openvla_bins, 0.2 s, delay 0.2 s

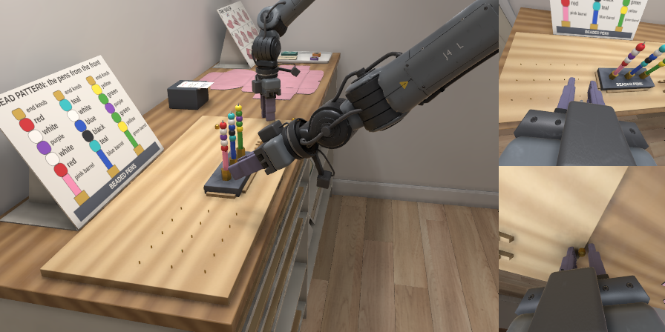R 59 -160 1449, 4 91 42, -34 -38 86, 26. L -15 2 866, -74 35 58, 45 -39 80, 27. Base. Camera 502, -4 -91 -42

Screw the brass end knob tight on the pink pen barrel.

128 128 127 128 128 128 56 128 128 128 128 128 128 73 128 128 128
